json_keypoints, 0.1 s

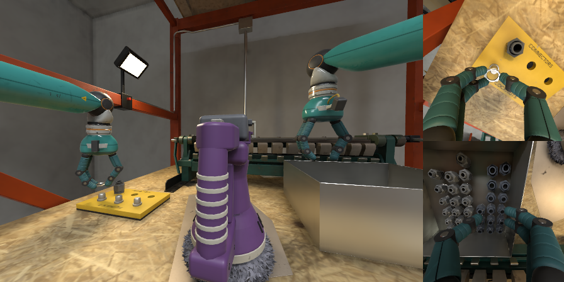R 579 -285 1064, 0 0 -100, 18 98 0, 38, tips 0 -28 145, 12 27 146, -12 27 147. L 629 343 972, 8 4 -100, 37 -93 -1, 18, tips 0 18 145, 12 -19 147, -12 -15 146. Base. Camera 198 1 1105, 100 1 -1, 1 -100 0
{"right": {"points": [579.8, -285.2, 1184.3, 574.3, -313.7, 1064.3, 584.7, -256.6, 1064.4], "thumb": [0.0, -28.3, 145.4], "index": [11.5, 26.8, 146.4], "middle": [-11.5, 27.1, 146.8]}, "left": {"points": [620.0, 337.9, 1091.8, 636.5, 325.4, 972.1, 622.3, 360.9, 972.5], "thumb": [0.0, 18.2, 145.1], "index": [11.5, -19.0, 146.7], "middle": [-11.5, -15.3, 146.3]}, "base": [0.0, 0.0, 0.000]}

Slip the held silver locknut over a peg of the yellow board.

{"right": {"points": [579.7, -285.3, 1184.4, 574.3, -313.8, 1064.4, 584.7, -256.6, 1064.4], "thumb": [0.0, -28.8, 145.3], "index": [11.5, 26.9, 146.4], "middle": [-11.5, 27.3, 146.8]}, "left": {"points": [619.0, 333.9, 1084.8, 632.7, 328.5, 965.2, 624.3, 349.7, 965.4], "thumb": [0.0, 12.2, 143.0], "index": [11.5, -11.9, 144.5], "middle": [-11.5, -14.1, 146.3]}, "base": [0.1, 0.0, 0.000]}
